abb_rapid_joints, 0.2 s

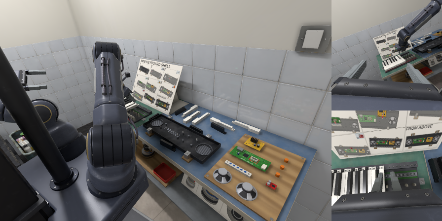R joints -49 74 -1 62 -51 55 -88, 533 202 78, 51 -11 -85, -25 -97 -2, 20. L joints -21 -53 -74 105 17 71 59, 216 487 296, 87 -44 -22, -49 -78 -38, 110. Torso joints 529. Base. Camera -137 -533 546, 70 51 -51, 54 -84 -10
T_ROB_R: MoveAbsJ [-49.1,73.7,-0.9,61.9,-50.9,54.7,-87.6], vmax, fine, tool0;
T_ROB_R: g_MoveTo 19.6;
T_ROB_L: MoveAbsJ [-21.2,-52.8,-74.0,105.3,16.8,71.0,59.0], vmax, fine, tool0;
T_ROB_L: g_MoveTo 110.0;
Set_torso [529.2];
Set_base [0.0,0.0,0.0];

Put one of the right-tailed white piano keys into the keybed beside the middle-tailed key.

T_ROB_R: MoveAbsJ [-45.2,66.5,-2.4,72.2,-52.6,49.8,-88.2], vmax, fine, tool0;
T_ROB_R: g_MoveTo 26.6;
